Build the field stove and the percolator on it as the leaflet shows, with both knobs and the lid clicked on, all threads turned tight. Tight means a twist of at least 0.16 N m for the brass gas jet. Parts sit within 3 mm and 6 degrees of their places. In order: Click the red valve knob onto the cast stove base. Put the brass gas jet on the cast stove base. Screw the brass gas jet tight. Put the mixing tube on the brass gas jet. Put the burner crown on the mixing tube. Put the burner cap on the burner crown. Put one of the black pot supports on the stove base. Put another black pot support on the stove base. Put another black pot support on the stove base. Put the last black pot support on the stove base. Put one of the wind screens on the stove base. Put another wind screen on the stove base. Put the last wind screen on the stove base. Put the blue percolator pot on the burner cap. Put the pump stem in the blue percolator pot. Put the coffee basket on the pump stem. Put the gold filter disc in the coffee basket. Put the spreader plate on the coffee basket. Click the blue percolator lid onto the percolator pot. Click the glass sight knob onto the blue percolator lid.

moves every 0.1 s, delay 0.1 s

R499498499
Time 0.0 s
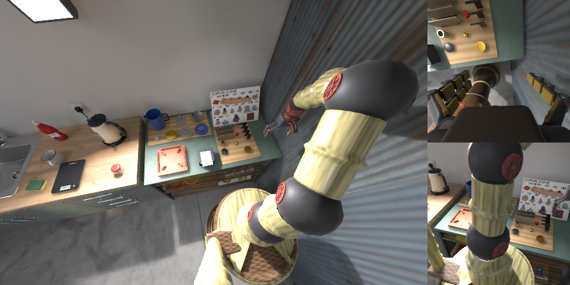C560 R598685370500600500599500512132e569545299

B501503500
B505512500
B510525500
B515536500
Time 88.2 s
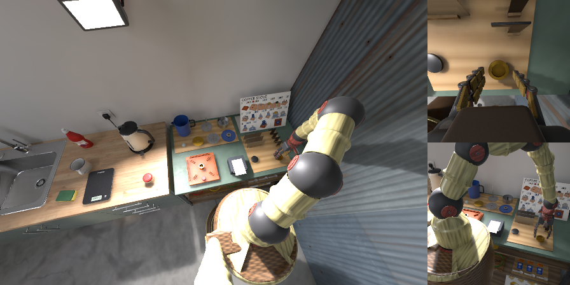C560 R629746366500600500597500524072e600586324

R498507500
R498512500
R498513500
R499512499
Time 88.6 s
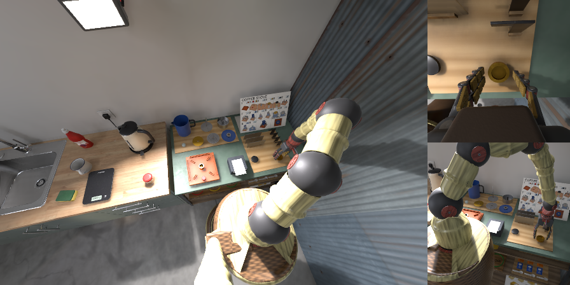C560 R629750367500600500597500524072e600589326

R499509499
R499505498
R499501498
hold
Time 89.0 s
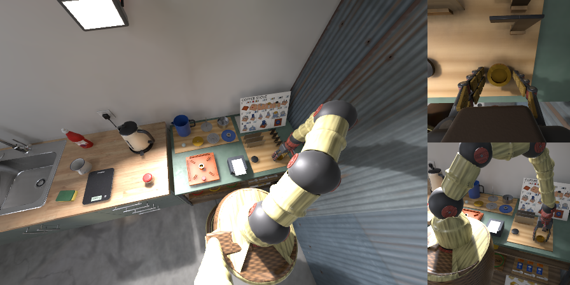C560 R629754366500600500597500524072e601593327

R499498499500500500460
R499498499500500500460
R499499500500500500460
Re502500505
hold
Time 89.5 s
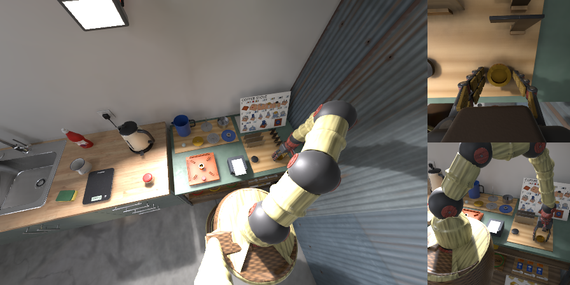C560 R629755367500600500597500524072e601593327

R499498498500500500460
R499498498500500500460
R499498499501500499460
R500498499501500499490
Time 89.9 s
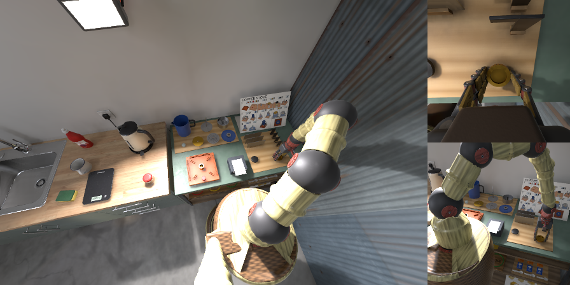C560 R629755366500600500597500524057e602593327

R500498499500500500490
R499498499500500500490
R499498499500500500500
hold
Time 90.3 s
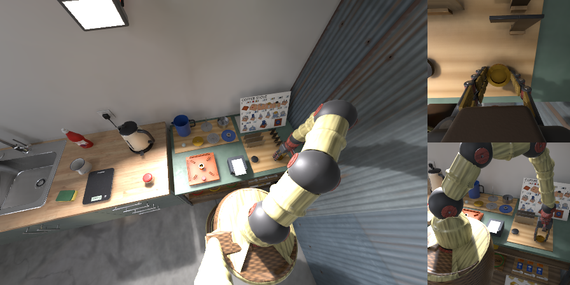C560 R629754366500600500597500524056e601592327

hold
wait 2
R499489499
R499478499
R498466499
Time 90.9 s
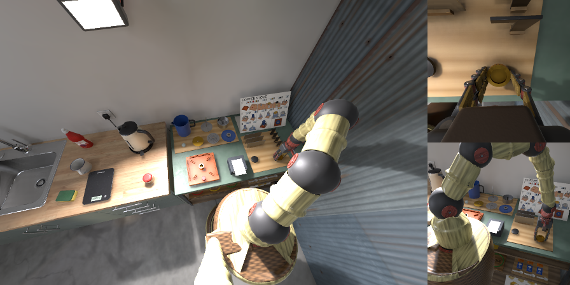C560 R628752366500600500597500524056e601591327

R493462498
R482464497
R470470495
R457479493
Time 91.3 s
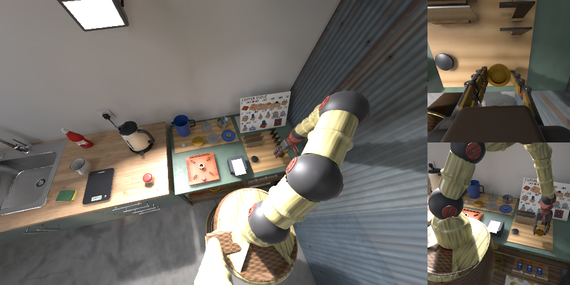C560 R623738366500600500597499524056e596580322

R449486492
R445493491
R444496491
R444498491
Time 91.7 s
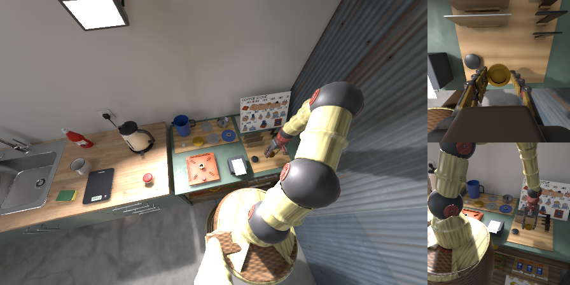C560 R602733362501600500597499524056e584571321

R444498491
R444498491
R443499490
R444498490
